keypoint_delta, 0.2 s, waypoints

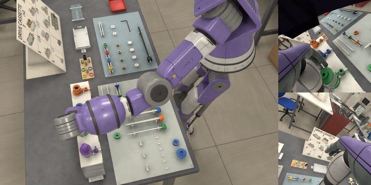R -59 661 953, 0 100 0, -99 0 11, 96, tips 15 -12 123, 21 106 124, 4 106 125, -13 107 122. L -214 982 528, 0 100 0, 16 0 -99, 49, tips 15 -14 124, 24 -78 125, 6 -79 125, -10 -40 64. Base. Camera 1141, 0 82 57, 100 0 0

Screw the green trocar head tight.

R500500500 L501500500525500503474501495t500500500i500500500m500500500r500500501 B500500500
